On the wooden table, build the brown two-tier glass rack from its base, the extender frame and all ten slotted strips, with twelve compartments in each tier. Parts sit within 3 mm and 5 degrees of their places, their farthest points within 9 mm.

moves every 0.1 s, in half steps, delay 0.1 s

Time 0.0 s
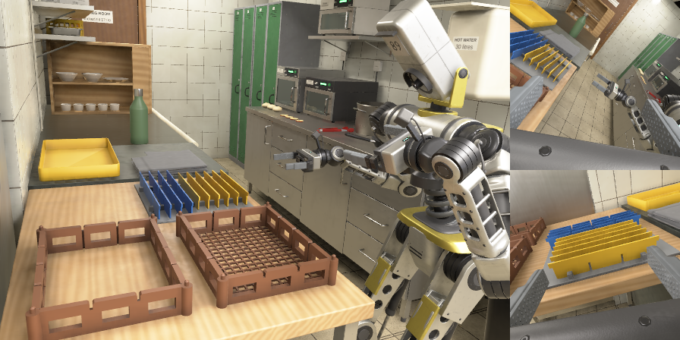C516 R527595604404507472472499596110e649612615 L562546470454507588580459545110e628601431

hold
Le517490487
Le542474469
Le556460459
Le558452458
Le555448463
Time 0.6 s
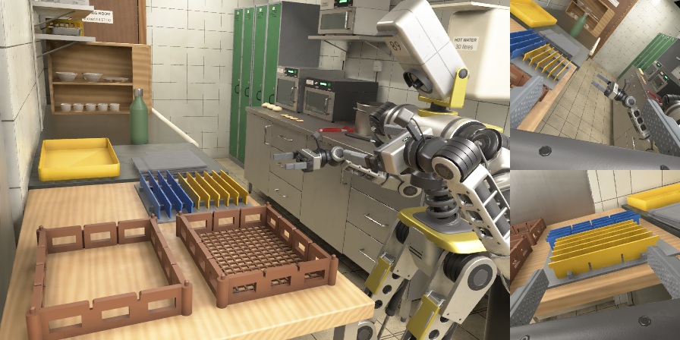C516 R527595604404507472472499596110e649612615 L562546470454507588580459545110e635596426

Le551446466
Le548442469
Le543440473
Le540438477
Le534436481
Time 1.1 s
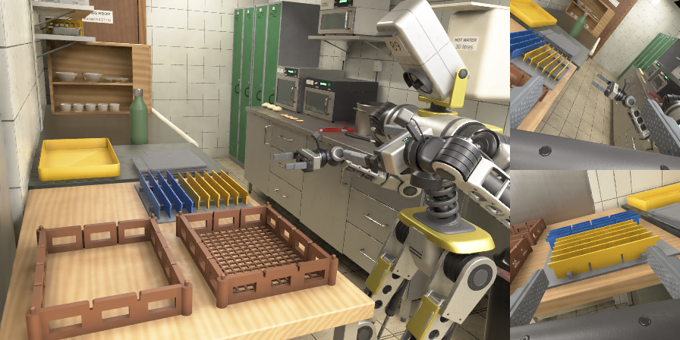C516 R527595604404507472472499596110e649612615 L562546470454507588580459545110e648581417

Le524452488
hold
hold
hold
B500500497
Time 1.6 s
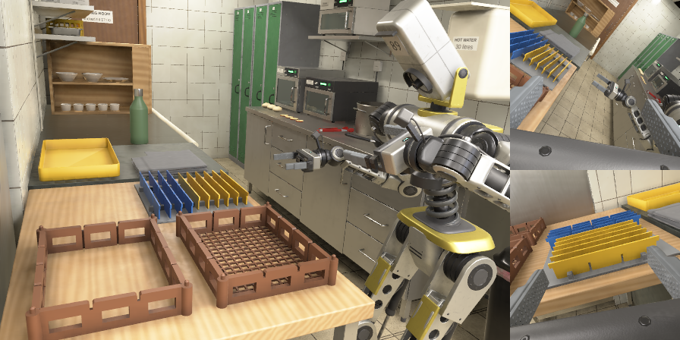C516 R527595604404507472472499596110e649612615 L562546470454507588580459545110e653572414

B500500490
B501500480
B501500471
R500500502 L498500500 B502500462
B502500455
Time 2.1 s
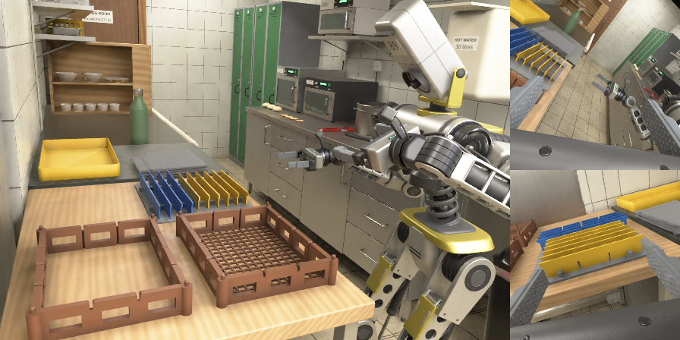C516 R531595611403507479478499598110e653612614 L557546475460507591582459539110e646572414

B502500447
B502500440
L500500502 B502500434
B503500430
R500500502 B503500425
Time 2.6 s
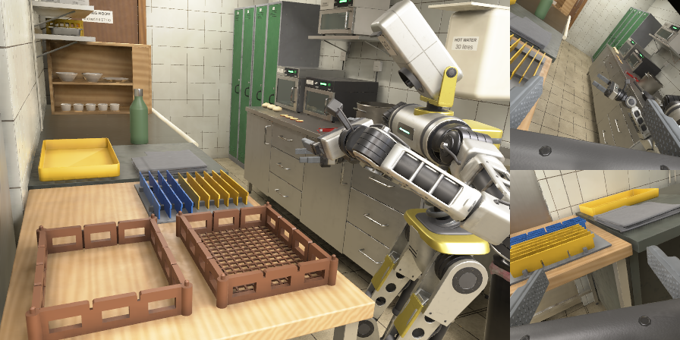C516 R548595633400507500500499600110e666611609 L544546495481507598589459521110e618572415

B503499421
B503499419
B503500418
L498500500 B503500417
B503500417
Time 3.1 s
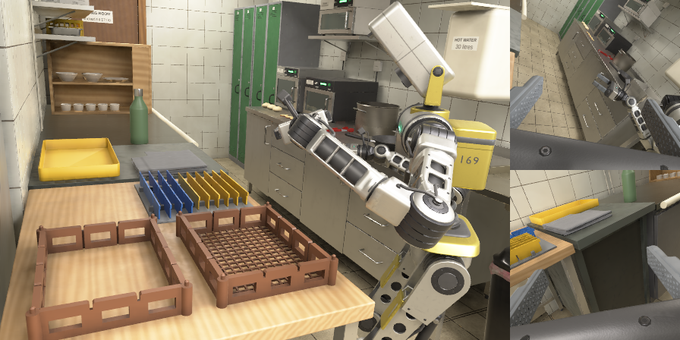C516 R577595656405507529529499596110e683611599 L532546525511507599591459493110e581572426

B504500419
B503500422
B503500425
B503500429
B503500435
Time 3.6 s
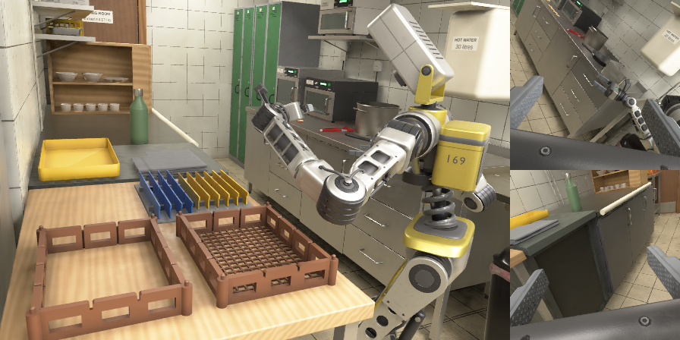C516 R612595668417507556556499583110e696611583 L530546556539507592585459467110e547571448

L500500498 B502500441
B502499448
R500500498 B502499455
B501500464
R498500500 B501501472
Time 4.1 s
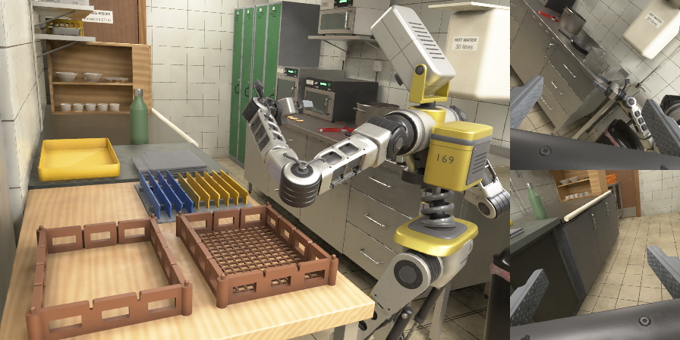C516 R636595671430507571571499570110e703611570 L534546578556507582577459451110e528572470

B501500481
R498500500 B500500490
R498502500 L500500498 B502500499
L499500496 B510500506
R498500500 B522500513
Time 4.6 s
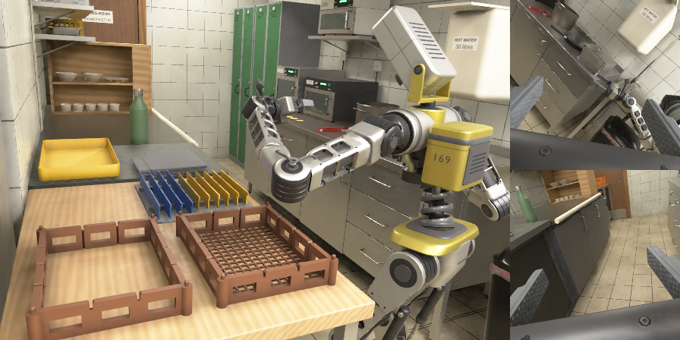C516 R641595671433507574574499567110e703612566 L535545582560507580575459447110e524572476

B534500520
B544501526
B552502531
B559502535
B564502538
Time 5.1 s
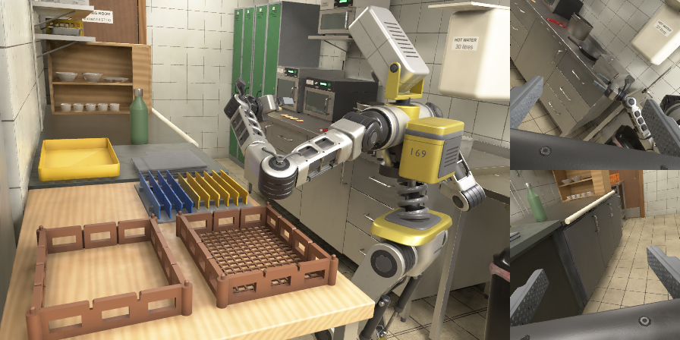C516 R614595687427507568568499573110e688612585 L517546589552507585579459455110e517572482

L500500500 B567502540
R498500500 B567503540
B565503539
B561502537
B555502534
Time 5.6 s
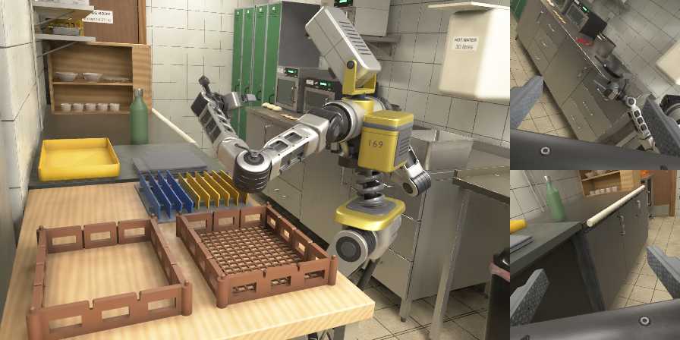C516 R568595708418507557557499582110e656612617 L486546596539507592585459467110e502572490

B548501529
B539501524
B529500518
R504500499 B518500511
L502500500 B507500505
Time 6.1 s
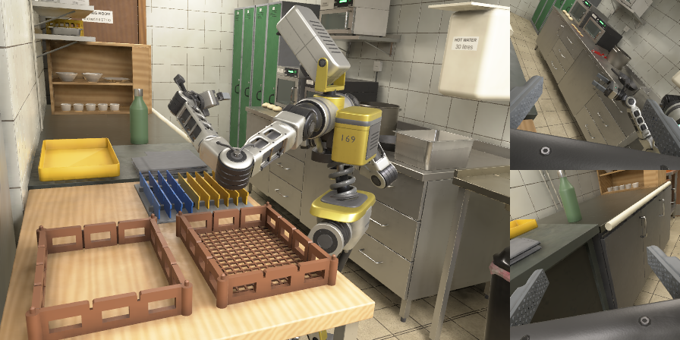C516 R538595717413507549549499587110e632612637 L467546599531507595588459475110e491572495

B500500505
B499500512
B500500521
B500500531
L500500498 B500500539
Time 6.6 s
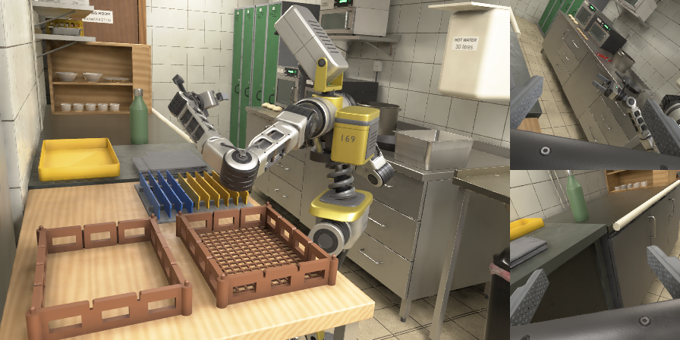C516 R532595716411507545545499590110e629612640 L467546594526507596589459479110e494572492

R500498498 B500500547
B500500553
L500500500 B500500560
R500500500 B499500566
B499500571
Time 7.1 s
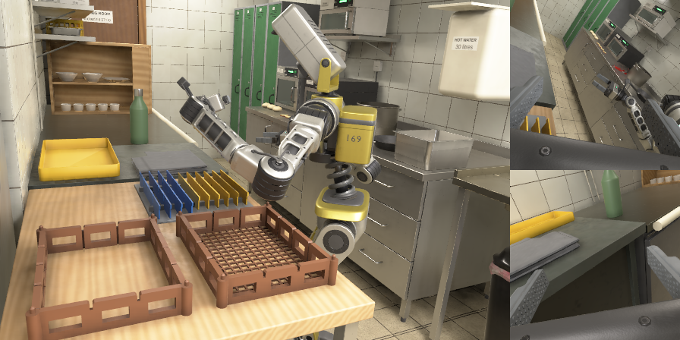C516 R509595706404507526526499596110e620612650 L469546573507507599591459497110e514572480

B499500575
R500500498 B499500578
B499500581
L501500498 B499500583
B499500584
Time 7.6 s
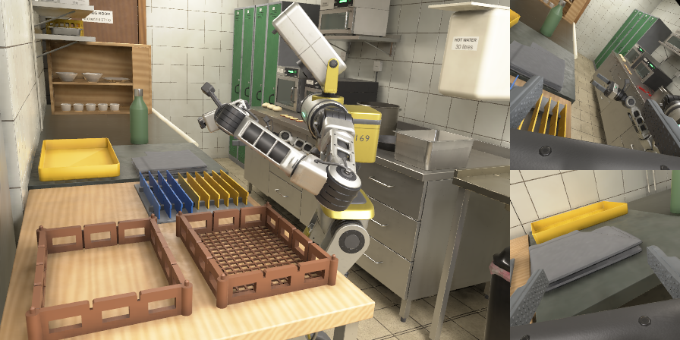C516 R480595683400507498498499600110e603612660 L480546544478507597588459523110e549572468

L500500500 B499500583
B499500581
B500500579
B500500577
B499500573
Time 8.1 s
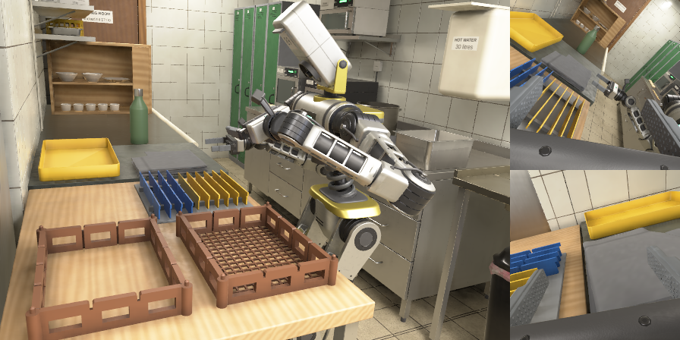C516 R458595651406507468468499595110e581612666 L500546519450507586577459548110e589572467

B499500567
R500500502 B499500561
B499500556
L498500500 B499500549
B500500541
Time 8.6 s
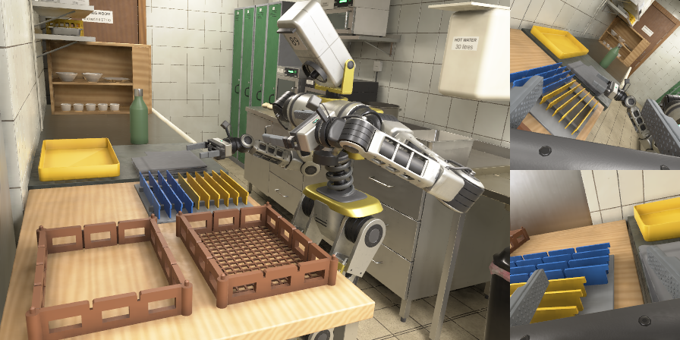C516 R449595623416507447446499584110e564612667 L520546504431507572564459565110e620572475

R500500502 B500500533
L498500500 B500500525
B500500516
R500500502 L499500502 B500500507
hold
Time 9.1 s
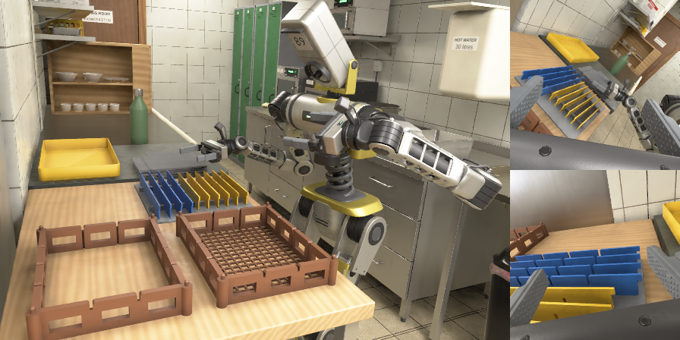C516 R447595611421507439438499579110e556612666 L529546499424507565557459571110e633572481

hold
hold
hold
R498490484511492512460 L490500484500494500460
R496476468522484523460 L477500467498488499460
R492466453532478535460 L464500447497480497460
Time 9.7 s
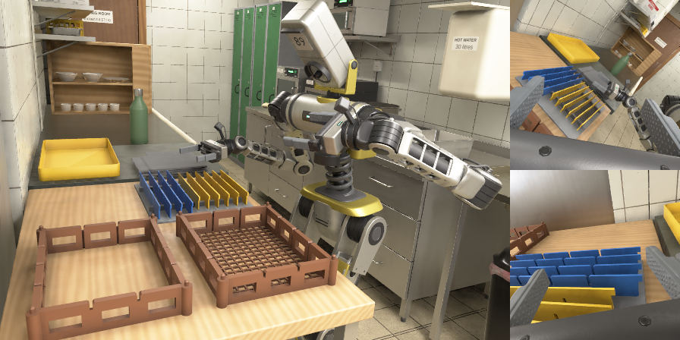C516 R447594610423506437437494577093e554612667 L528546498423507564556459572093e633571481

R492460444541476545460 L455500429497474495460
R493458440544474553467 L451504413498470490467
R495458439547474556500 L450506403497468486500
R496460443548474558500e400468544 L453510398494468483500
R496462445546476560500e401460542 L459516397493470479500
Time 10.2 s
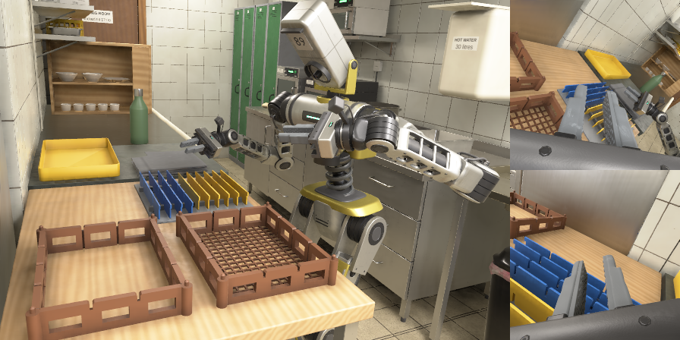C516 R444584595436503423436442550020e534610677 L516546479412515544535458584020e628566476

R495464450545478563500e406454534 L470520400492472477500
R496466453543480563500e410450527 L480524404492472475500
R495470458543482563500e413444524 L489526408489474472500
R493474463544484565500e418438519 L498528412487476472500
R492476467542486566500e425434515 L508532417485478473500
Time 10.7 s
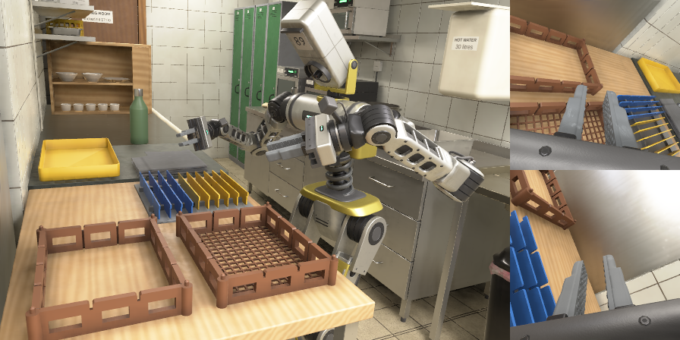C516 R443575582450506414477403506020e508597686 L509552453409537519504462592020e616564472

R490476469540488566500e433430511 L517534421483478473500
R489476472540488566500e438426508 L524536424481478476500
R486478477540488568500 L531536428482478478500
R484480479538490569500 L539538434480476478500
R483482482536492569500 L542536440479476483500
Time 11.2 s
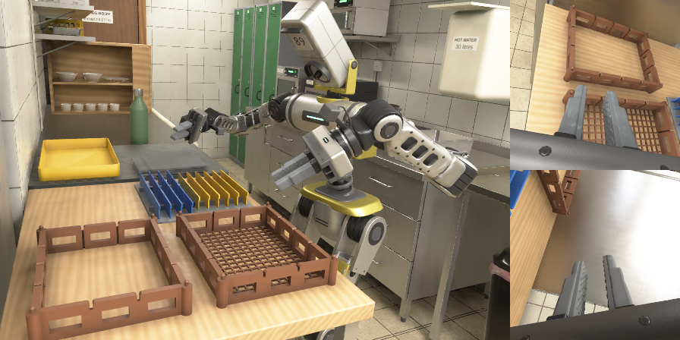C516 R440569574455511411539413469020e490578689 L513561432419558494478479595020e612561470

R482480486536492569500 L539532451480480487500
R478480487536492569500 L537528460483484490500
R479480489536494569500 L530520472488486493500
R477482491534494570500 L522514480493490496500
R480484495531494566500 L510508491495494497500
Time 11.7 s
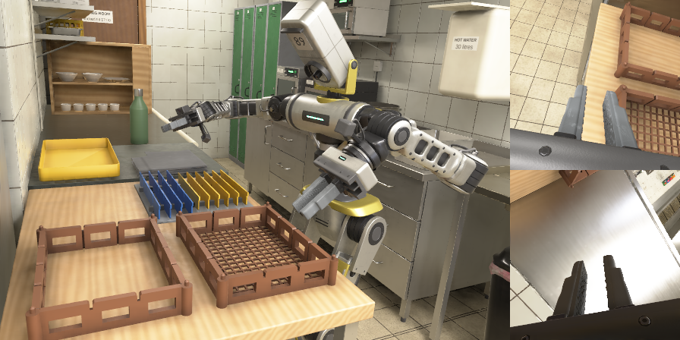C516 R435563570454513412582469452020e482561687 L523569419429564470460498591020e619560472

R480484495528494561500
R482484494527496559500 L500500500500500500500
R483484496526494561500 L500500500
R483484496527494563500
R485486498527494565500
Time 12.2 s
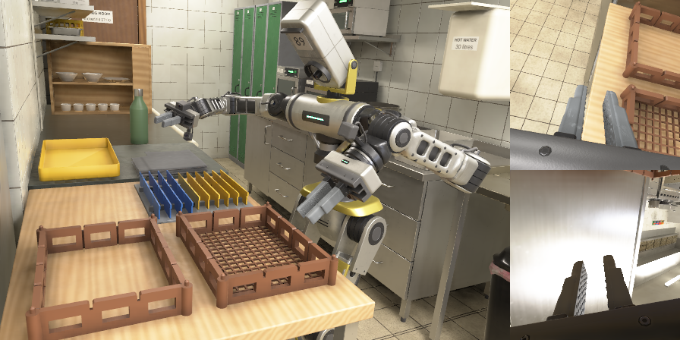C516 R430559569452509413584533457020e479558685 L525570418431564467457500590020e620560472

R486486495528494569500
R489486497529492571500
R493488496529490571500
R495492495529488573500
R499496494527486574500
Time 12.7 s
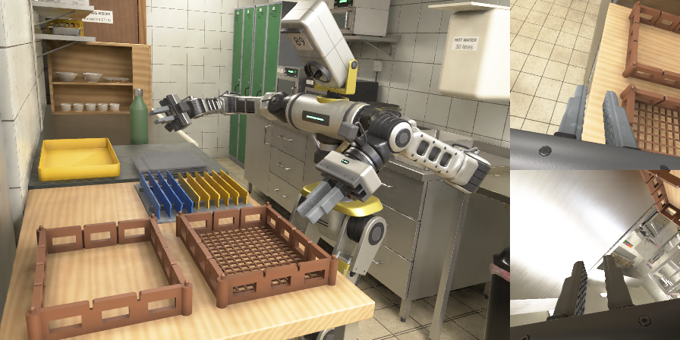C516 R426555568455502411547585478020e477558684 L525570418431564467457500590020e620560472

R503500495527484574500
R507508494527482574500
R511512493527480574500
R516522492527478572500
R519530493526476570500
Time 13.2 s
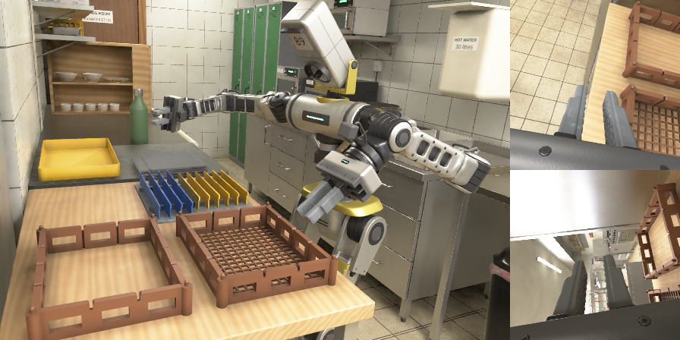C516 R427556566469500405482598505020e476556683 L525570418431564467457500590020e620560472

R522540496528472567500
R526546497528468567500
R529556499529464565500
R530566503528462563500
R529574507530458560500e488506486
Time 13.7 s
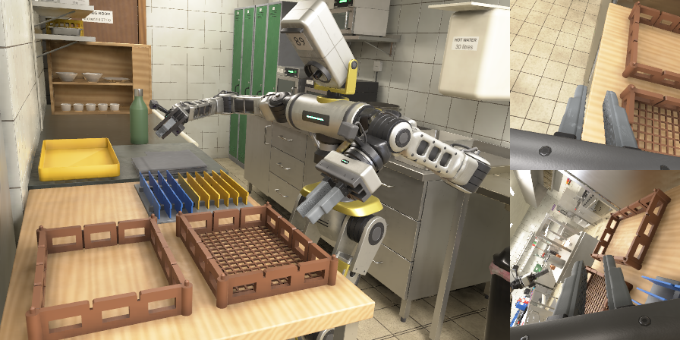C516 R434567565493513401425565513020e475557681 L525570418431564467457500590020e620560472

R530582511531454558500e485502483
R529586515530452554500e484508479
R528592522531450550500
R525588525532452543500
R519578526528458536500
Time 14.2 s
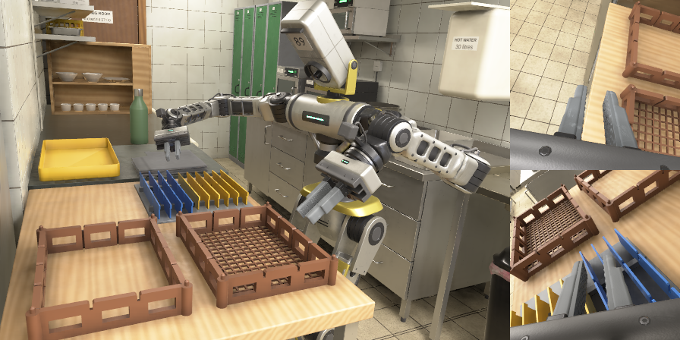C516 R441590569520543412402517486020e471560676 L525570418431564467457500590020e620560472

R514562523521466528500
R509548520517474518500
R505526511511486510500
hold
hold
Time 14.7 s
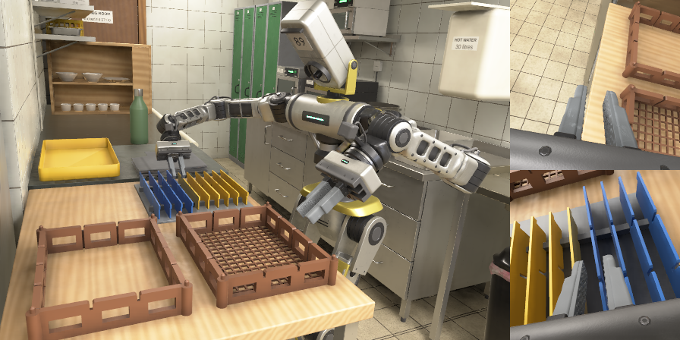C516 R445605574530564429408500461020e468562672 L525570418431564467457500590020e620560472

hold
R500520500
R500540500
R500550500
R500544500
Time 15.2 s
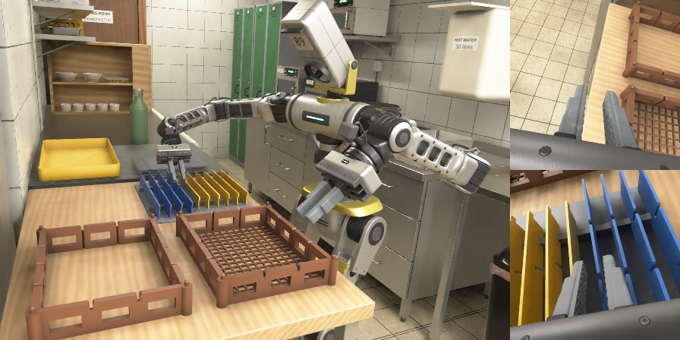C516 R445609574530564430408500461020e468563672 L525570418431564467457500590020e620560472

R500528500
hold
hold
hold
R500500500500500500480
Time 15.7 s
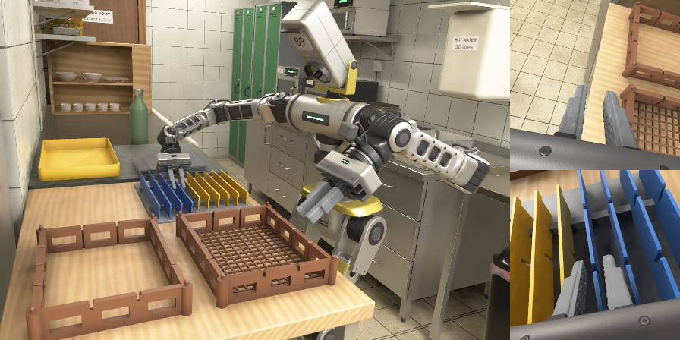C516 R445615574530564430408500461020e468565671 L525570418431564467457500590020e620560472

hold
hold
hold
R500488500
R500468500
R503442495
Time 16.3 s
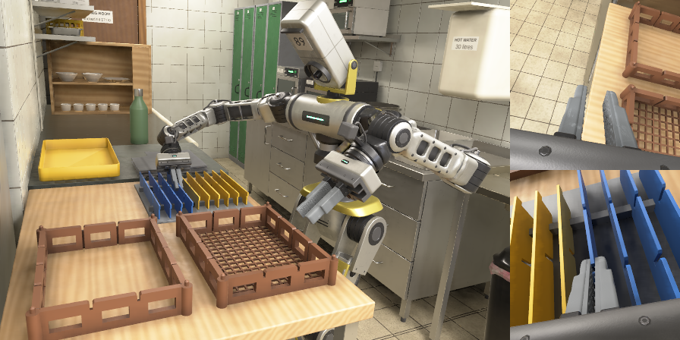C516 R445614574530564430408500461004e468565671 L525570418431564467457500590020e620560472

R511420485
R528420464
R548440438
R562466420e477500460
R568486412e474506449
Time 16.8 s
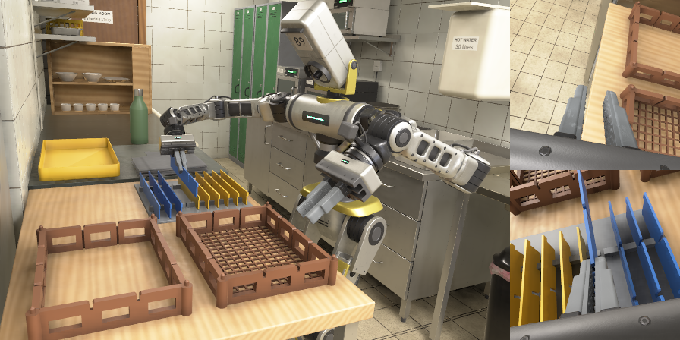C516 R451597567530565430408500461004e467562670 L525570418431564467457500590020e620560472

R570496410e472506439
R570498410
R570498410
R570500410
R570500410
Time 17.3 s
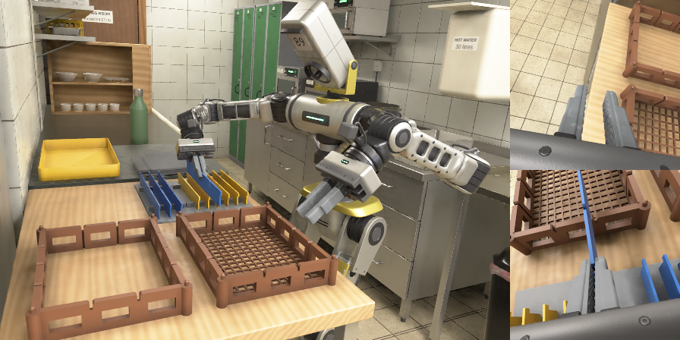C516 R469595542530564430408500460004e459563653 L525570418431564467457500590020e620560472

R570500412
R568500412
R568500412
R570498410
R570498410e515494397
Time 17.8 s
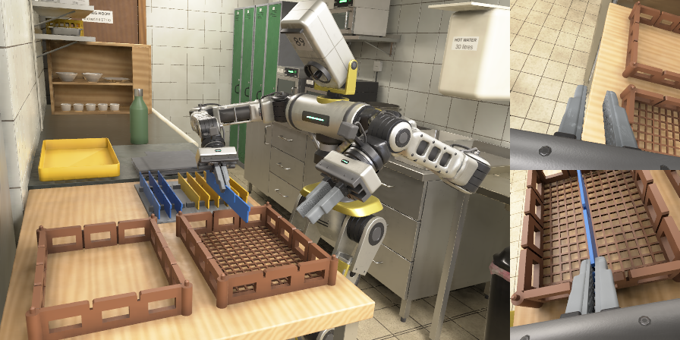C516 R487595518530564430408500460004e456565627 L525570418431564467457500590020e620560472

R568498410e523492397
R568502412
R565506415
R560510421
R546516439
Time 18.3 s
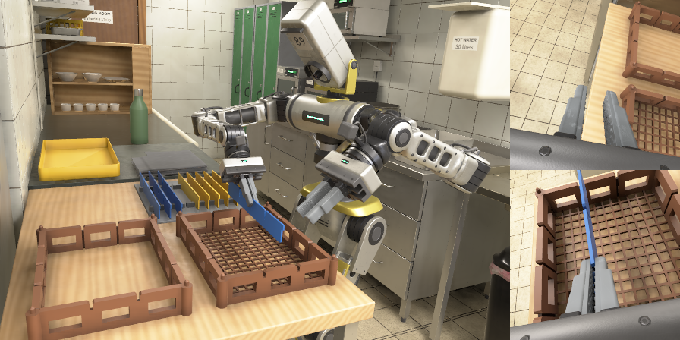C516 R506596494530564430408500460004e463564600 L525570418431564467457500590020e620560472

R526522464
R509518485
hold
hold
hold
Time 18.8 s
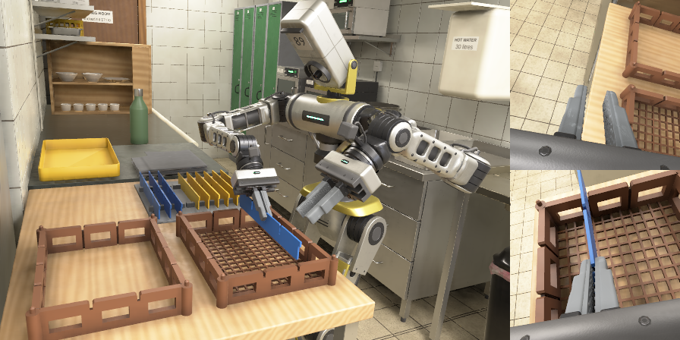C516 R513600485530564429408500461004e469566590 L525570418431564467457500590020e620560472

R500508500
R500518500
R500532500
R500540500
R500544500
R500544500
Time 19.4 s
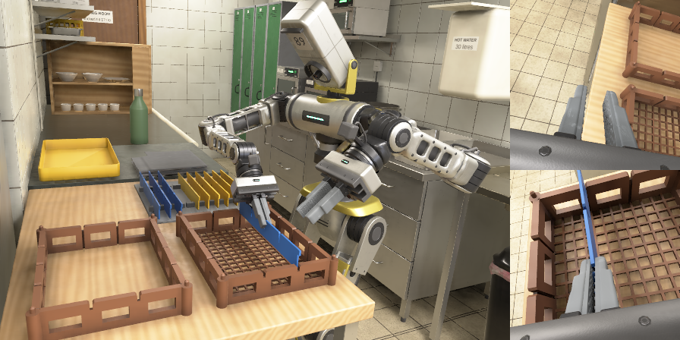C516 R513606485530564430408500461004e470570591 L525570418431564467457500590020e620560472

R500538500
R498528500
R498514500
hold
hold
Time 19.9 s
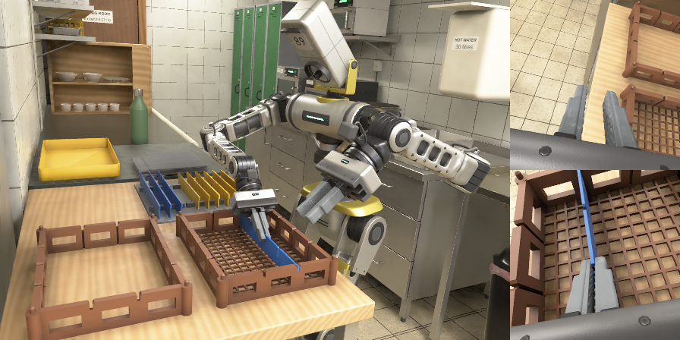C516 R513614485530564429408500461004e471574591 L525570418431564467457500590020e620560472

R500504502500500500517
hold
hold
hold
hold
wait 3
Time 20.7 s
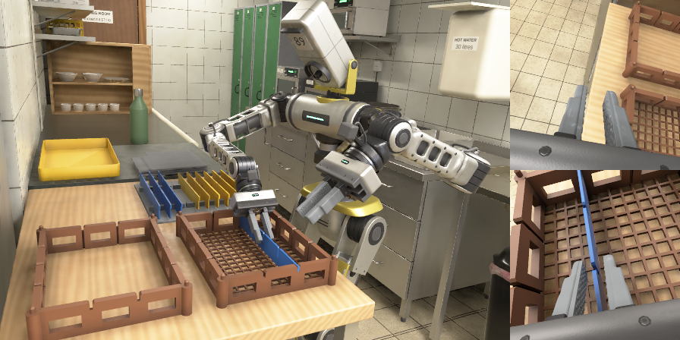C516 R513614485530564429408500460021e471574591 L525570418431564467457500590020e620560472

R500488500
R500468500
R488450511
R469440533e467464533
R448448557e457466557
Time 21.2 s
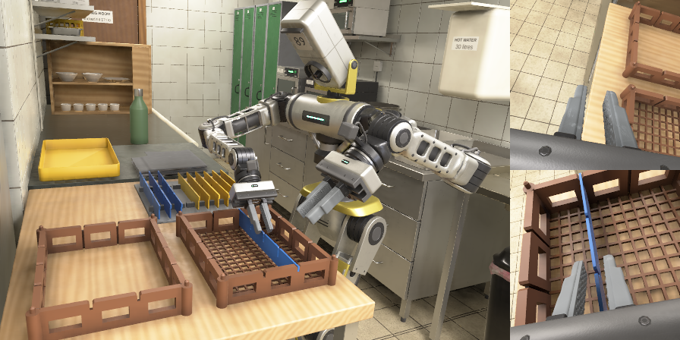C516 R511607487530564429408500461021e470571592 L525570418431564467457500590020e620560472

R436468572
R430486580
R428494580
R428500580
R428500580
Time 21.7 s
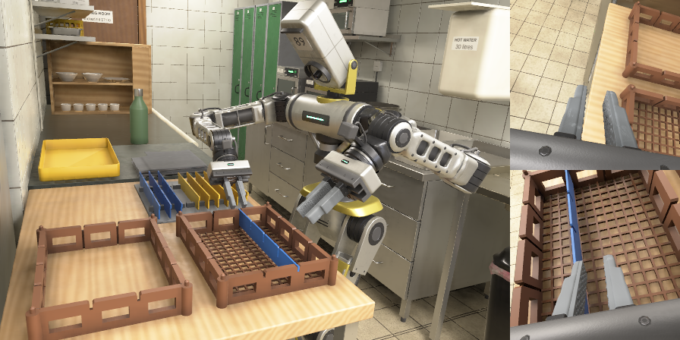C516 R493600507530564429408500461021e459567613 L525570418431564467457500590020e620560472

R428502582
R428500582498500499500
R428500580
R426502581
R426502581
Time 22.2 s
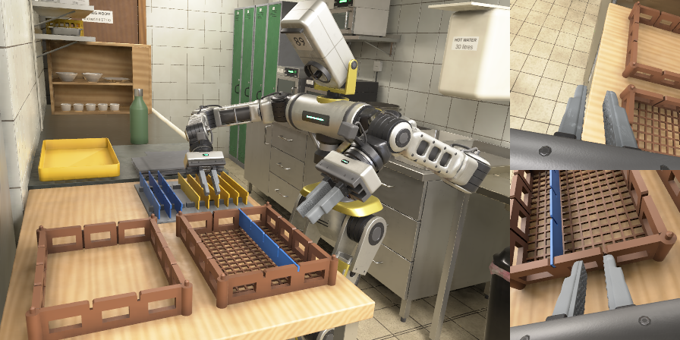C516 R474600529530563428408500461021e457567638 L525570418431564467457500590020e620560472

R428500580e513486573
R428500580
R426500581
R428504580
R428504580
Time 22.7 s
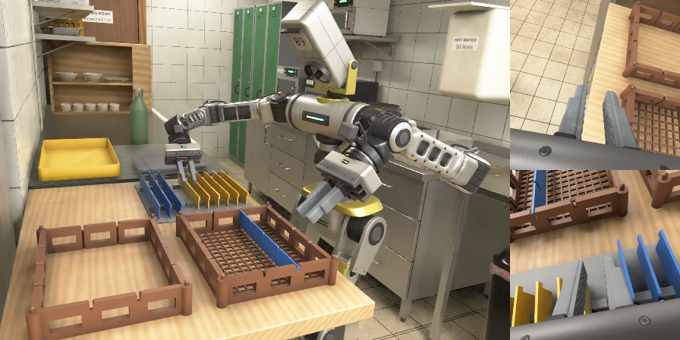C516 R455600551530563428408500461021e461565657 L525570418431564467457500590020e620560472

R431506577
R436510572
R450514556
R468516535
R484512517500500500500
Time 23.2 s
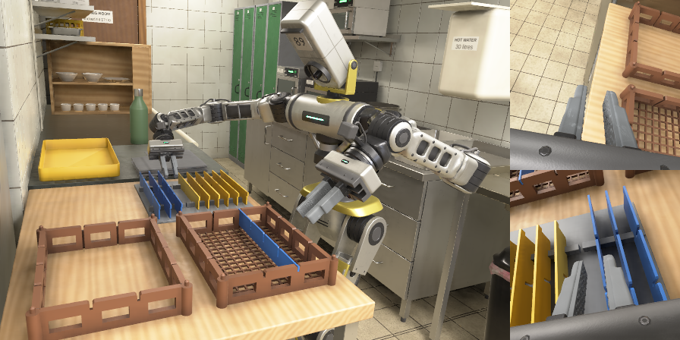C516 R439603569531563428408500461021e465564666 L525570418431564467457500590020e620560472

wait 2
R500500500
hold
R500512500
R500530500
R500546500
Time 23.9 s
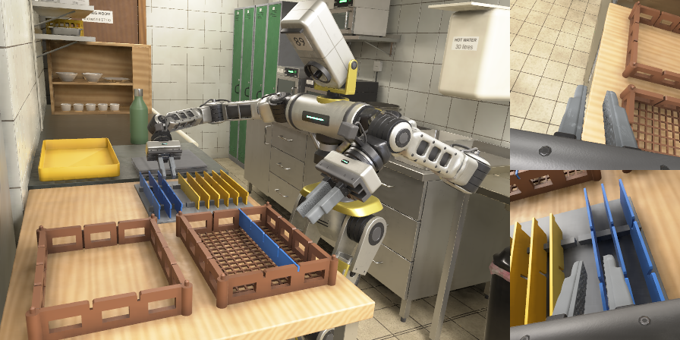C516 R437605571530563428408500461021e465565667 L525570418431564467457500590020e620560472

R500550500
R501538498
R500518500
R500504500
hold
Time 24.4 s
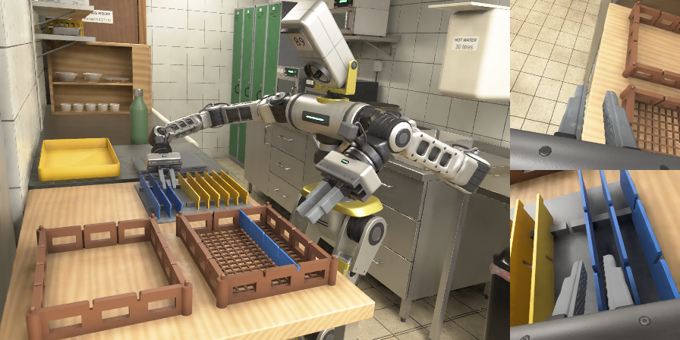C516 R438615571531563428408500461021e466568665 L525570418431564467457500590020e620560472

hold
R500500500500500500480
hold
hold
hold
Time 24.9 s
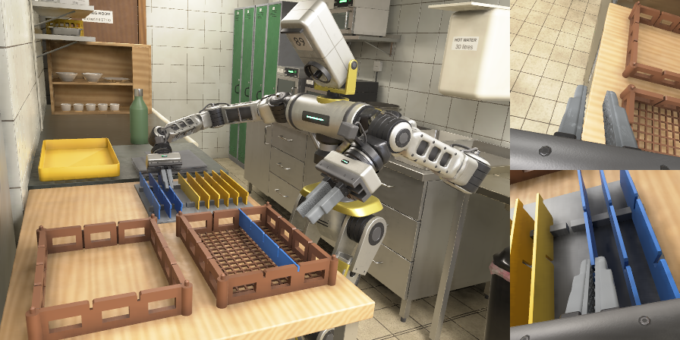C516 R438615571531563428408500461004e466568665 L525570418431564467457500590020e620560472

R500488500
R500468500
R503442495
R509420485
R522420464e489474488
R539440436
